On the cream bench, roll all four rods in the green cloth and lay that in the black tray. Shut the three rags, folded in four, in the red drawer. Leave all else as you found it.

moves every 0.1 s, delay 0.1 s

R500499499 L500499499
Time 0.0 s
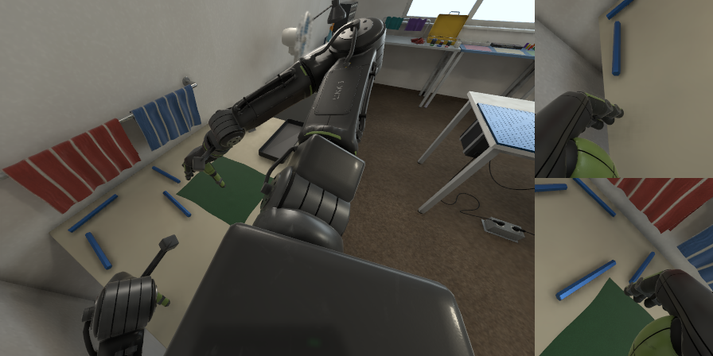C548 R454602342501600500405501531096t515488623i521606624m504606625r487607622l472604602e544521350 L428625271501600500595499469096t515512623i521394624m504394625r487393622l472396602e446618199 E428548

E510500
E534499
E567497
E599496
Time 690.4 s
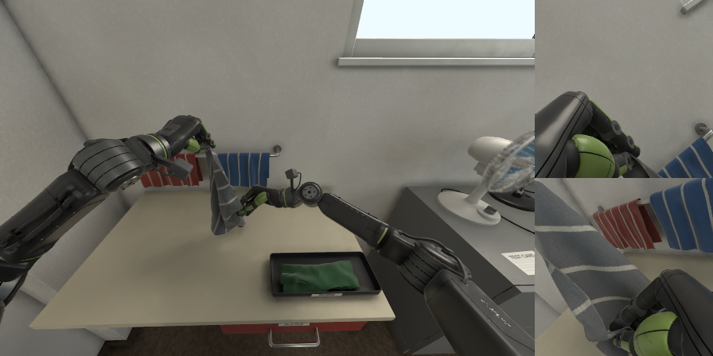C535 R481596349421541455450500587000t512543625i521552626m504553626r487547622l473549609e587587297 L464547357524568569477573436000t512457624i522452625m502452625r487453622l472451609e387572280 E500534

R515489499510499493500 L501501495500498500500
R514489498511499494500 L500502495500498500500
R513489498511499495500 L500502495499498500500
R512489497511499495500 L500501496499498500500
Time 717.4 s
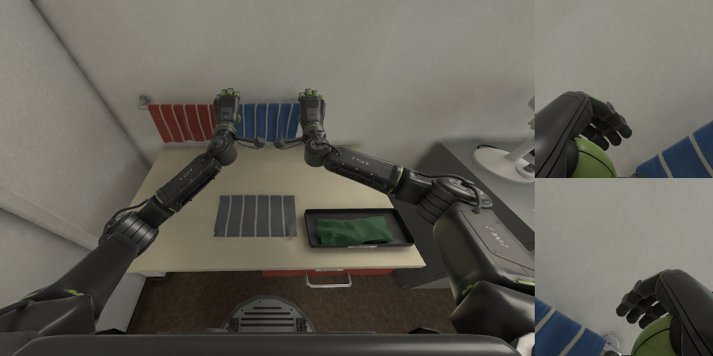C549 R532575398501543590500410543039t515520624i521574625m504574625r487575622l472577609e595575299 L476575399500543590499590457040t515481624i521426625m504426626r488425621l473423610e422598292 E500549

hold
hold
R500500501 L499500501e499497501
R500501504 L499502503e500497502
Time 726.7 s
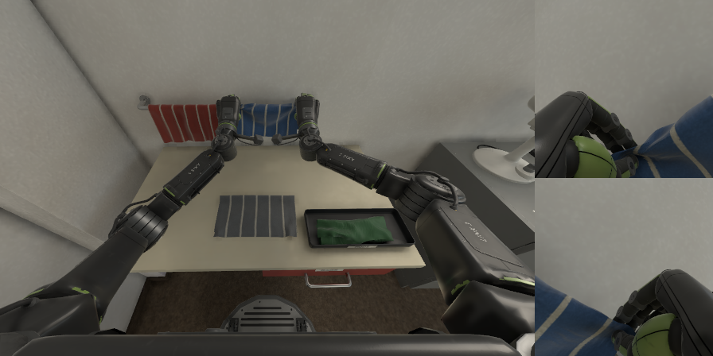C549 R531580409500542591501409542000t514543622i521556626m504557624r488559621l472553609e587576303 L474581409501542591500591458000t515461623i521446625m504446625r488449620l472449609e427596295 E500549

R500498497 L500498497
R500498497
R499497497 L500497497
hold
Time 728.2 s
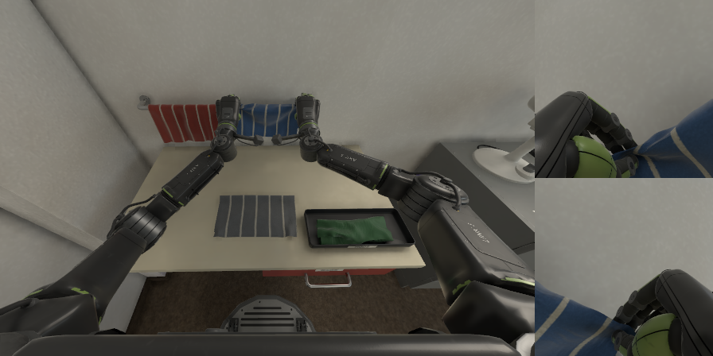C549 R530579407500543590501410543000t514543622i521556626m504557624r488559621l472553609e588576302 L475580408501542591500591458000t515461623i521446625m504447625r488449620l472449609e426596295 E500549

R501481488495500500500t504521490i499483493m500495498r500498499 L500480489495500499500t503475489i498515494m500508496l500501500
R501476487494500500500r500499500e510482501 L500475488494500500500r500501500
R500472487494500500500e509478502 L500473487494500501500l500502500
R500472489494500499500t503521490 L500472488494500500500i499516493m501508496
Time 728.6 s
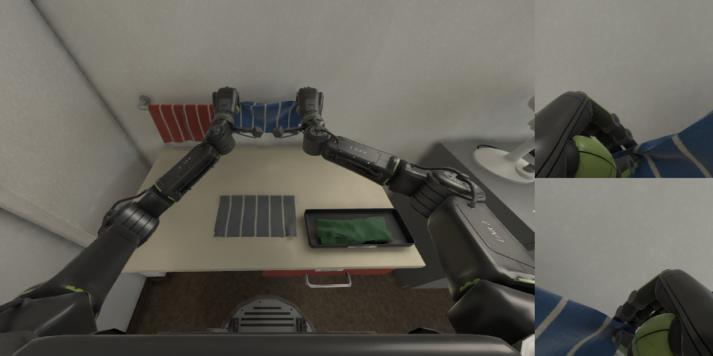C549 R531571403500549587501413549000t515544622i522556626m504556624r488557620l472553609e592571302 L474572404501549587500587451000t515460623i521446626m503448625r488450620l472450609e422592296 E500549

R500472490493500500500l500499500 L499471489493500500500t503475488r500501500
R500472489493500500500r500499500 L499471488493500500500e493478510
R500472486494500500500t503521490m501495498 L500472486494500500500t502475488m501509496e493479508
R500476482494500500500 L500475483494500500500r500501500
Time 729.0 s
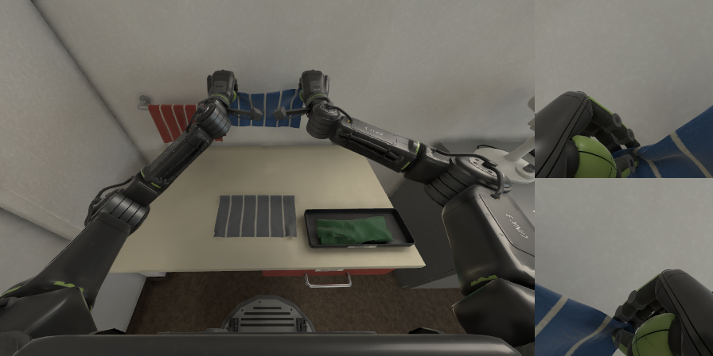C549 R531560399500558582501418558000t515545622i522556626m504555624r488557620l472553609e595562303 L474560399501557582500582443000t516459623i524447625m504448625r488451620l472451609e419584300 E500549

R500480478495500500500i498482493 L500478479494500500500
R500489475495500500500 L499487475495500500500
R500496473495500500500e510491495 L499496473495500500500r500501500
R500503473495500500500t502521490 L500503472495500500500t503476489
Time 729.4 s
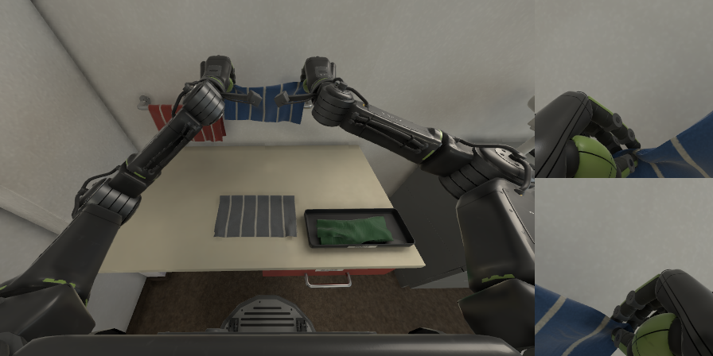C549 R531552390500564577501423564000t516545622i525554626m505556624r488556620l472552609e598556302 L474552390501564577500577436000t516459623i524447625m503448625r488452620l472451609e417579301 E500549

R499507473496500500500 L500507473496500500500
R499511474496500500500 L500511474495500500500r501501500e492504494
R499514476495500500500i493484493m500494497l500499501 L500514476495500500500
R500517479494500500500t502521489 L500517479495500500500
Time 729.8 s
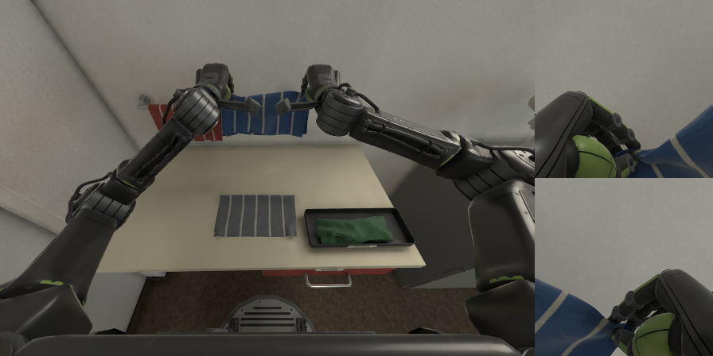C549 R531555378500569572501428569000t516546622i526554626m505556624r488556620l472552609e602555300 L474555378501569572500572431000t515458623i525447625m503448625r488453621l472451609e414580299 E500549

R500520482495500500500 L500521482495500500500
R500520486495500500500i498482493 L500520486495500500500
R499517489496500500500i499481492 L500518489496500500500
R500513493497500500500 L500514492497500500500
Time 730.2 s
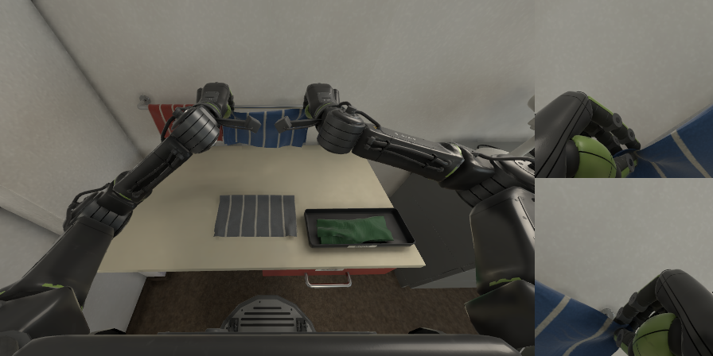C549 R531564370500574567501433574000t513546622i520556626m504556624r488556620l472551610e604559298 L474564371501574567500567426000t515458623i525447625m503448625r489454621l472451609e412584296 E500549

R500509495 L500509495498500500500
R500505497499500500500t506521490 L500504497
hold
L499499499
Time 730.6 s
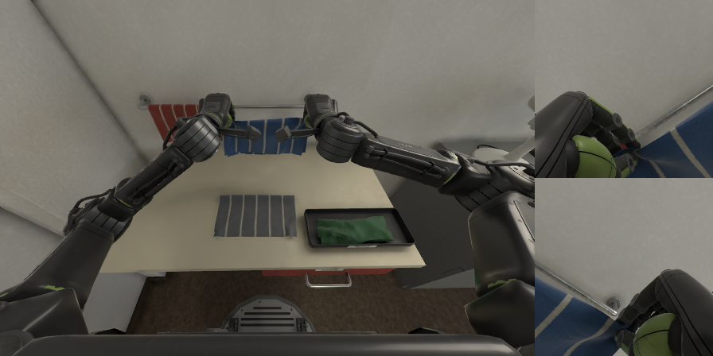C549 R531569368500576564501436576000t512546622i518556626m503556624r488556620l472551610e604561297 L474569368501576565500565424000t515458623i525447625m503448625r489454620l472451609e411587295 E500549

hold
hold
hold
hold
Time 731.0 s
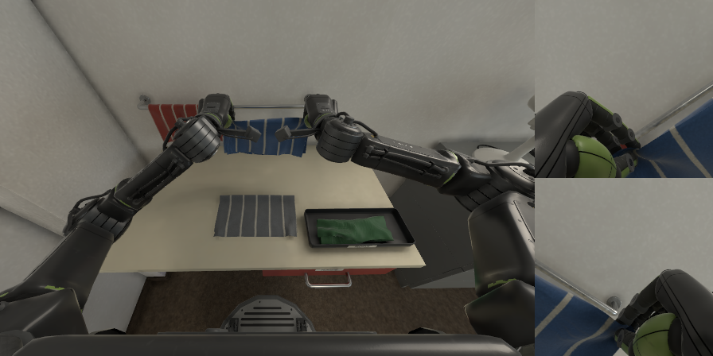C549 R531569368500577564501436577000t512546622i518556626m503556624r488556620l472551610e604561297 L474569368501576565500565424000t515458623i525447625m503448625r489454620l472451609e411587294 E500549

hold
hold
hold
hold
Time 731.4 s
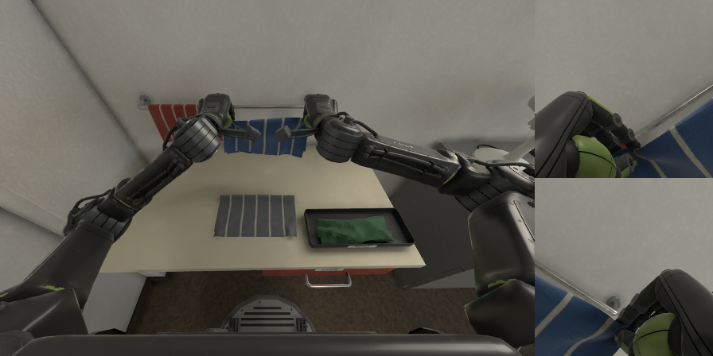C549 R531569368500577564501436577000t512546622i518556626m503556624r488556620l472551610e604561297 L474569368501576565500565424000t515458623i525447625m503448625r489454620l472451609e411587294 E500549

hold
hold
hold
hold
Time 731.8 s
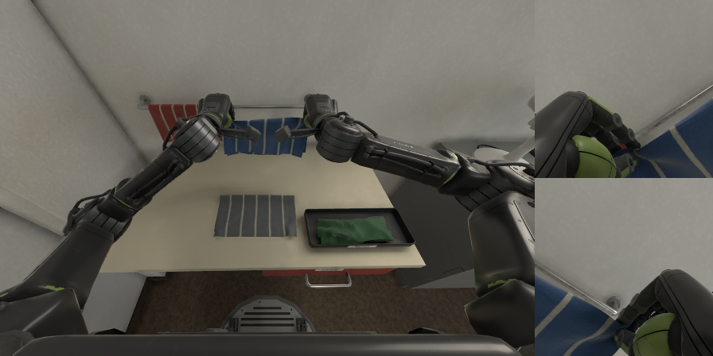C549 R531569368500577564501436577000t512546622i518556626m503556624r488556620l472551610e604561297 L474569368501576565500565424000t515458623i525447625m503448625r489454620l472451609e411587294 E500549

hold
hold
hold
hold
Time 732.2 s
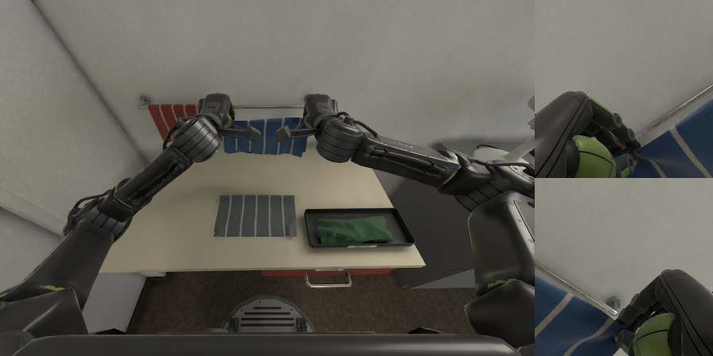C549 R531569368500577564501436577000t512546622i518556626m503556624r488556620l472551610e604561297 L474569368501576565500565424000t515458623i525447625m503448625r489454620l472451609e411587294 E500549

hold
hold
hold
hold
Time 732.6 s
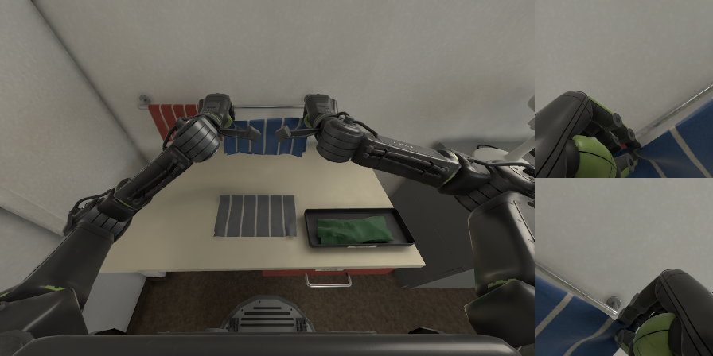C549 R531569368500577564501436577000t512546622i518556626m503556624r488556620l472551610e604561297 L474569368501576565500565424000t515458623i525447625m503448625r489454620l472451609e411587294 E500549

hold
hold
B498503500
B493510500
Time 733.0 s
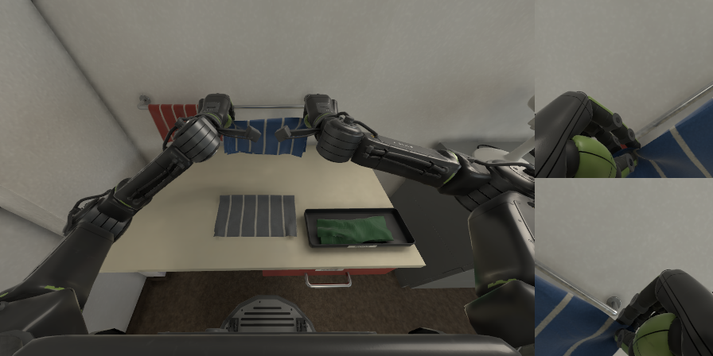C549 R531569368500577564501436577000t512546622i518556626m503556624r488556620l472551610e604561297 L474569368501576565500565424000t515458623i525447625m503448625r489454620l472451609e411587294 E500549

B485521499
B477532499
B471541499
B466546498
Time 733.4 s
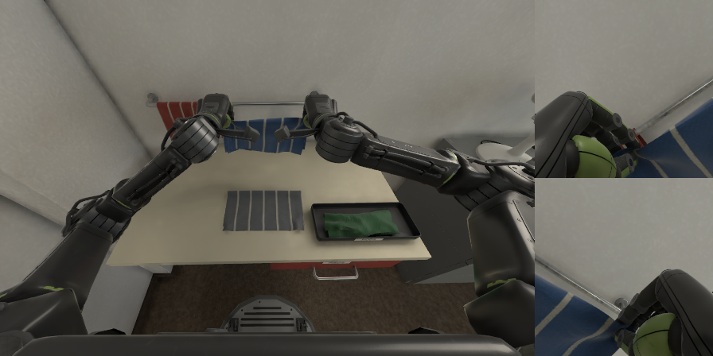C549 R530569367499577564501436577000t512546622i518556626m503556624r488556620l472551610e604561298 L473569367501576565500565424000t515458623i525447625m503448625r489454621l472451609e411587295 E500549

B464549498
B465549498
B468546498
B471540499
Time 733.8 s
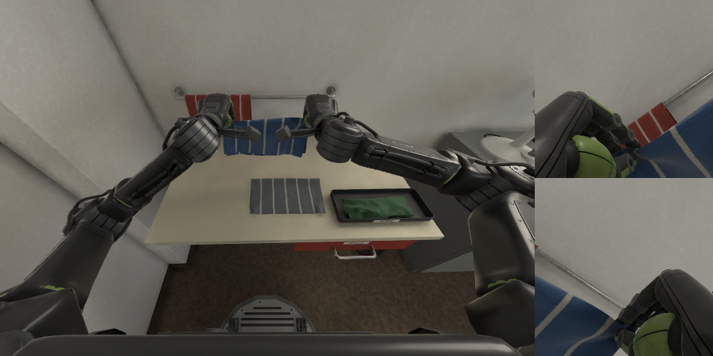C549 R531569368500576565501435576000t512546622i518556626m503556624r488556620l472551610e607561300 L474569368501576565500565424000t515458623i525447625m503448625r489454621l472451609e414587297 E500549

B476533499
B483524499
B491512499
hold
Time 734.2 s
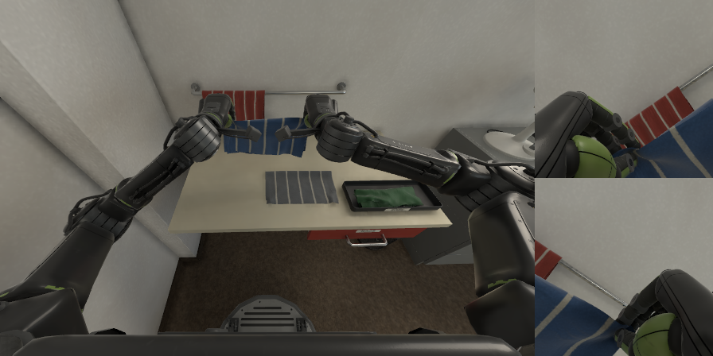C549 R531569369500576565501435576000t512546622i518556626m503556624r488556620l472551610e606561299 L475569369501576565500565424000t515458623i525447625m503448625r489454621l472451609e413587296 E500549

hold
hold
hold
hold
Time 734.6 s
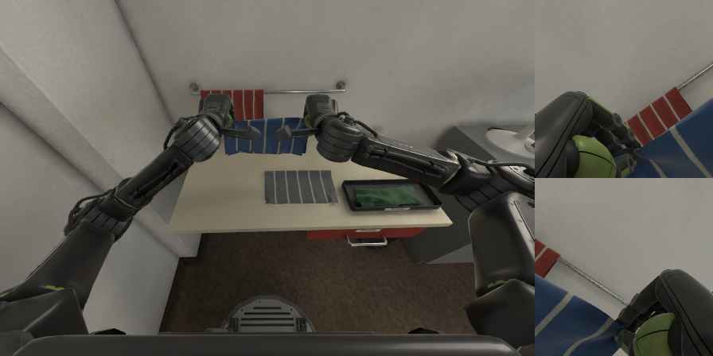C549 R531570368500577564501436577000t512546622i518556626m503556624r488556620l472551610e603561297 L474569368501576565500565424000t515458623i525447625m503448625r489454621l472451609e410587294 E500549

hold
hold
hold
hold
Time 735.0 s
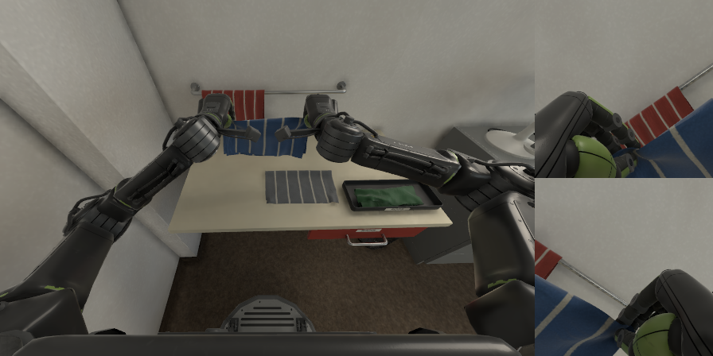C549 R531569368500577564501436577000t512546622i518556626m503556624r488556620l472551610e604561297 L474569368501576565500565424000t515458623i525447625m503448625r489454621l472451609e411587295 E500549

hold
hold
hold
hold
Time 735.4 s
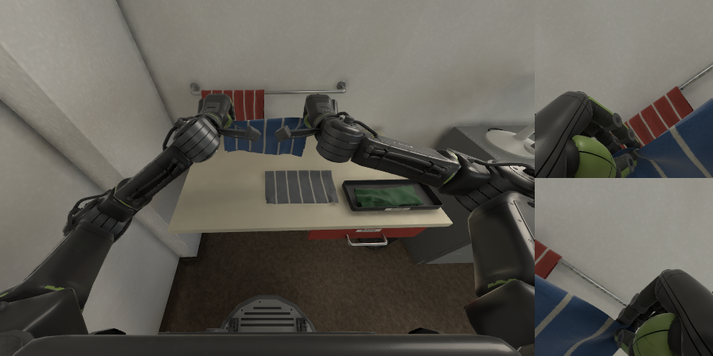C549 R531569368500577564501436577000t512546622i518556626m503556624r488556620l472551610e604561297 L474569368501576565500565424000t515458623i525447625m503448625r489454621l472451609e411587294 E500549

hold
hold
hold
hold
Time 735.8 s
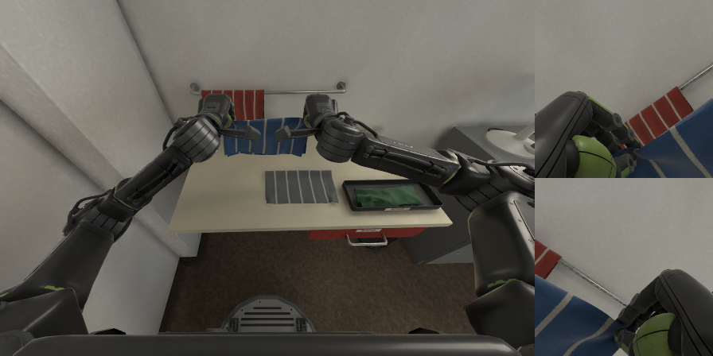C549 R531569368500577564501436577000t512546622i518556626m503556624r488556620l472551610e604561297 L474569368501576565500565424000t515458623i525447625m503448625r489454621l472451609e411587294 E500549

L499499499
R496499501 L496499501
R492500503 L492500503
R487501507 L487501506
